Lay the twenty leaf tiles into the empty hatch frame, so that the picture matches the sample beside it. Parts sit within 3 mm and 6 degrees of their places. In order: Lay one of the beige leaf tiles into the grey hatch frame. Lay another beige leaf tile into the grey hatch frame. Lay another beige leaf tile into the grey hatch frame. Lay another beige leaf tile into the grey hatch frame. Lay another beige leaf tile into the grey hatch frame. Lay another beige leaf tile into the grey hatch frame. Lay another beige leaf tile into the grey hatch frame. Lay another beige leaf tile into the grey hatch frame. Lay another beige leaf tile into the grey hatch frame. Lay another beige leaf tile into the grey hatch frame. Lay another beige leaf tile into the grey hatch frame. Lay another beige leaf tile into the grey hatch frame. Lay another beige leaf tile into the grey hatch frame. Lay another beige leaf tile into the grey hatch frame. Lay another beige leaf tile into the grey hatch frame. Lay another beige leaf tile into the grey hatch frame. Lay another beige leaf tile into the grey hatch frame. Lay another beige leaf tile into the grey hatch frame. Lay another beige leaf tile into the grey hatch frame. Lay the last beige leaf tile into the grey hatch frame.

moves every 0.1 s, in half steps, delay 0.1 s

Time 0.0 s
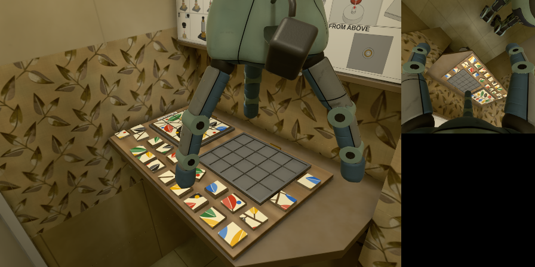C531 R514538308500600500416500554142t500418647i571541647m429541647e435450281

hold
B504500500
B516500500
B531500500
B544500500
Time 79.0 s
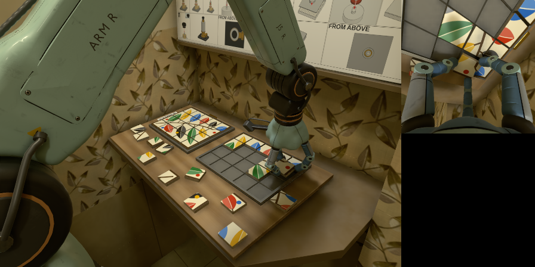C531 R546611390506599515578486561046t500470645i528516646m473515646e500481346

R500510500
R500512500502500498500i483494494m517495494
R500510500
R500508500
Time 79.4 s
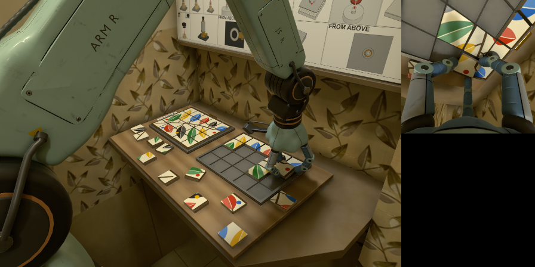C531 R546612390507598516578484560046t500470645i528516646m473515646e501482347

hold
R500502500
hold
R500500500
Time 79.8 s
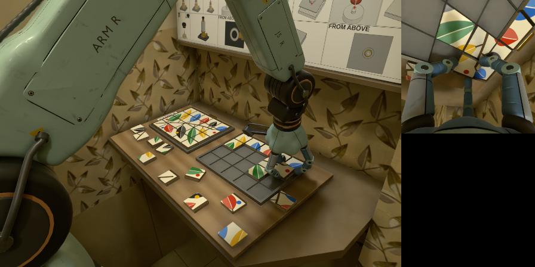C531 R546614390507598517578484560046t500470645i528516646m473516646e501482347

hold
Rt500506499i487496496m512496496
Rt500502500i495498499m504498499
Rt500499500i501500500m499500500
Rt500497500i503501500m498501500
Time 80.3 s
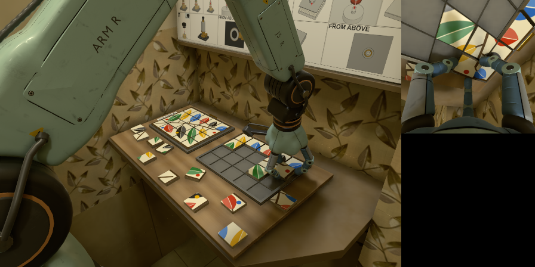C531 R546614390507598517578484560048t500470646i528516646m472516646e501483347

Ri502501500
Rm499501500
R500498500t500498500
R500492500t500497500i501501500m499501500
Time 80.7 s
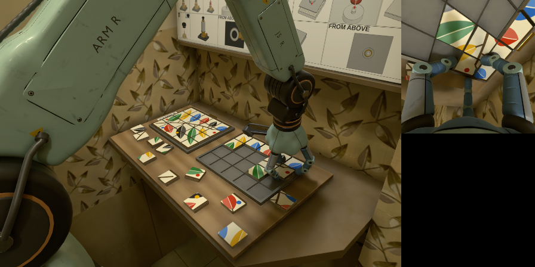C531 R546613390507598517578484560053t500467646i530517646m470517646e501482347

R500484500500498500500
R500478496498492500500t500498501m499501501
R497476490496482498500
R495482480494462496500
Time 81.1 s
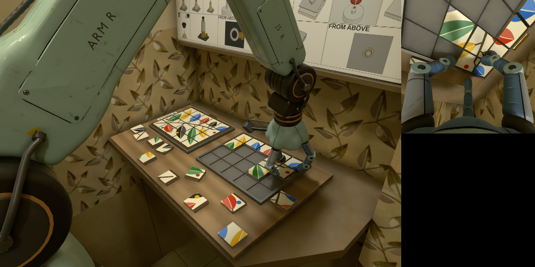C531 R546610390507598516575484564056t500464646i531518646m469518646e500481346

R492490471492444495500
R489496463488430495500
R489496461488422495500
R489498461488420495500
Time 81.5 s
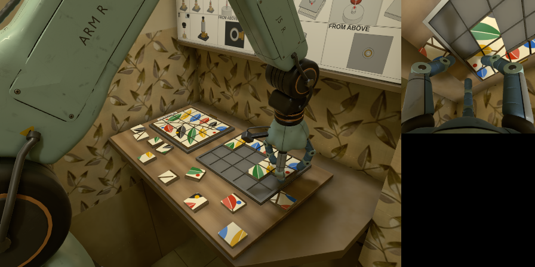C531 R544607382504599511531488594057t500464647i531518646m469518647e498477343

R489502459488420497500
R487504457488418499500
R487506459490420499500
R489508465490426501500
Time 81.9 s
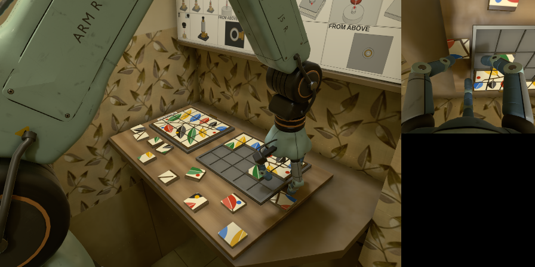C531 R541608373502600505478495597057t500464647i531518646m469518647e498476341

R492510469492434501500
R494512476494454500500
R497512486496476500500
R498510496498490500500
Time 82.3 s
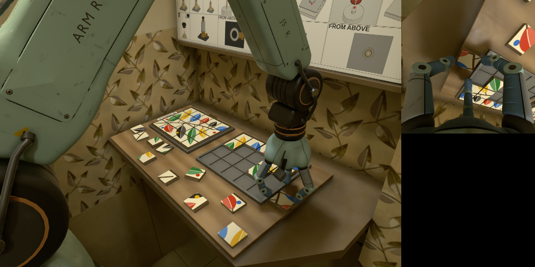C531 R540611367500600501438500579056t500464647i531518646m469518647e499476340

R500510500
R500508500
hold
hold
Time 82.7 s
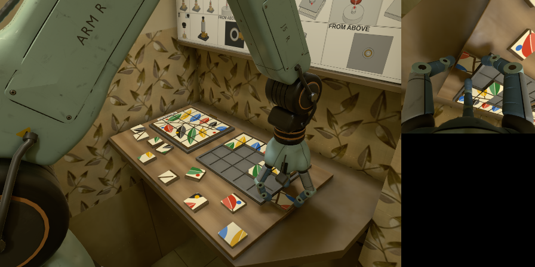C531 R540612367500600500437500578056t500464647i531518646m469518647e500477341

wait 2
R500510500
R500518500
R500518500
R500516500500498500500
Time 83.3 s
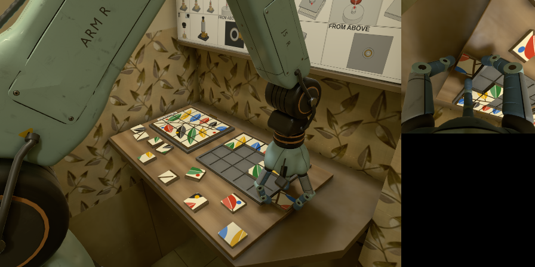C531 R540615367500600500438500578056t500464647i531518646m469518647e501478341

R500512500
R500508500
Rm499500500
hold
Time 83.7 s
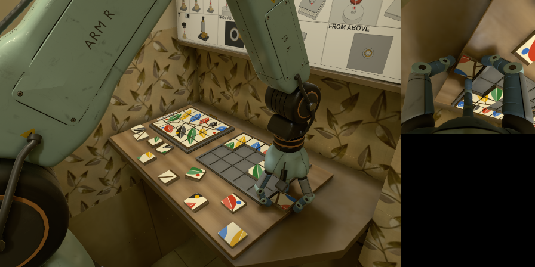C531 R540616367500600500437500578056t500464647i531518646m469518646e502480342

Ri500501501
hold
Rt500506500i496498501m504497501
Rt500504500i498499500m502499500
Rt500505499i494496499m506496499
Rt500509497i486492496m514492496
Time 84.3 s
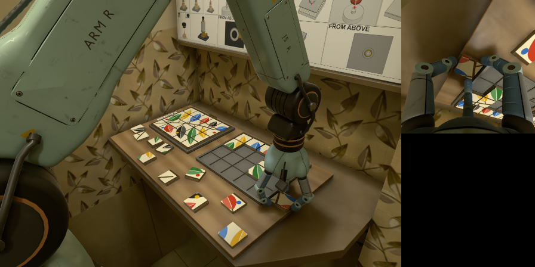C531 R540616367500600500437499577053t500468647i531517647m469518647e502480342

Rt500513495i481489493m519489493
Rt500511496i483491494
R500502500
R500494500t500509497
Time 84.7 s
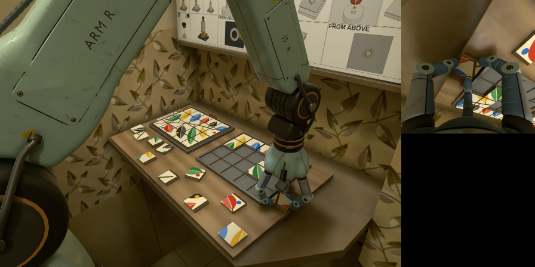C531 R539617367500600500437500578045t500472645i528515646m472515646e502480342

R500484500
R498476506500494500500m517492494
R495474516500482500500
R493474537498462496500
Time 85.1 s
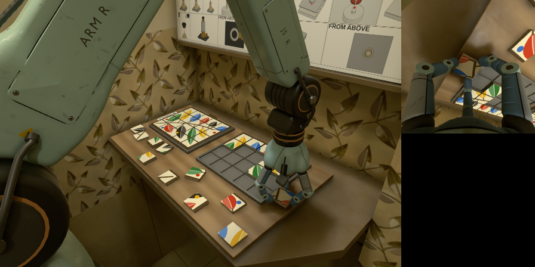C531 R539613368500600500434500575045t500472645i527515646m472515646e501478341

R488476555498444494500
R485478569496430496500
R485482575494422496500
R485488575494422494500
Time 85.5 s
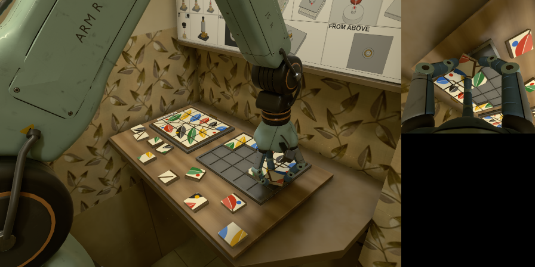C531 R537608380503600498408504538045t500472645i528515646m472515646e495476345

R483490577494420494500
R483494577494420496500
R485500575492422497500
R485506569492428497500
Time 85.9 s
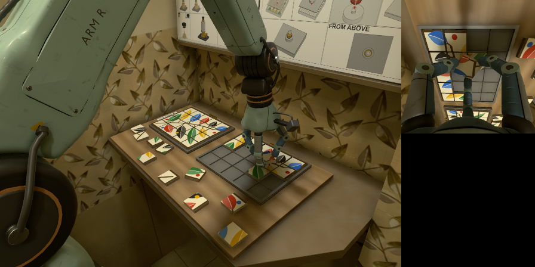C531 R533606399509599496405508471045t500472645i528515646m472515646e491481355

R486508561492438497500
R491512543494456498500i483493494m517493494
R496514524498474500500
R499514510500490500500
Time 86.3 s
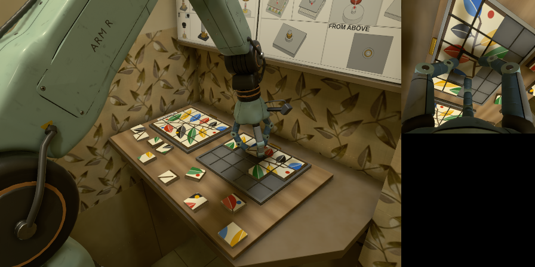C531 R531608409512599495420506440045t500472645i527515646m472515646e489485360

R500510502
R500508498
hold
R500502500500500500500
